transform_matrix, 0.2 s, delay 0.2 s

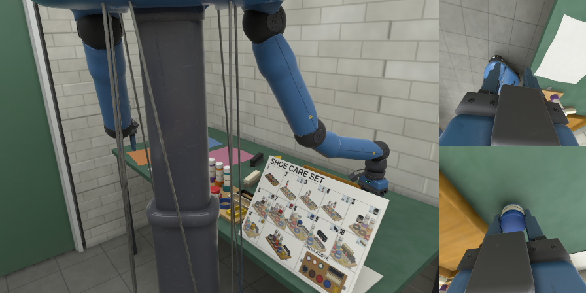R 260 -647 40, 0 0 -100, -92 -39 0, 49. L 564 346 182, 0 0 -100, 62 -78 0, 51. Base. Camera -823 -110 680, 94 2 -33, 1 -100 -3
right matrix: 0.390 -0.921 0.002 0.260 -0.921 -0.390 -0.001 -0.647 0.002 -0.001 -1.000 0.040; gripper: 0.049
left matrix: 0.785 0.620 0.001 0.564 0.620 -0.785 -0.001 0.346 0.000 0.001 -1.000 0.182; gripper: 0.051
base: 0.000 0.000 0.000

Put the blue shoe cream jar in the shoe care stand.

right matrix: 0.389 -0.921 0.003 0.261 -0.921 -0.389 -0.001 -0.647 0.002 -0.002 -1.000 0.078; gripper: 0.039
